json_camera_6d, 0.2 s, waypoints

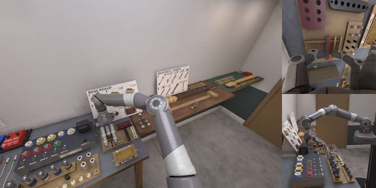R -241 291 822, 10 91 40, 41 33 -85, 12, tips 0 -19 158, 30 125 157, 0 16 160, -30 125 157. Base. Camera 745, 0 -81 -58
{"arm": {"position": [-0.241, 0.291, 0.822], "rotation": [0.908, -0.246, 0.339, 0.407, 0.327, -0.853], "gripper": 0.012, "thumb": [0.000, -0.019, 0.158], "index": [0.030, 0.125, 0.157], "middle": [0.000, 0.016, 0.160], "ring": [-0.030, 0.125, 0.157]}, "base": [0.000, 0.000, 0.000]}

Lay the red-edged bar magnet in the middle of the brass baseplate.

{"arm": {"position": [-0.240, 0.297, 0.826], "rotation": [0.908, -0.246, 0.338, 0.407, 0.327, -0.853], "gripper": 0.012, "thumb": [0.000, -0.020, 0.158], "index": [0.030, 0.125, 0.157], "middle": [0.000, 0.016, 0.159], "ring": [-0.030, 0.126, 0.156]}, "base": [0.000, 0.000, 0.000]}
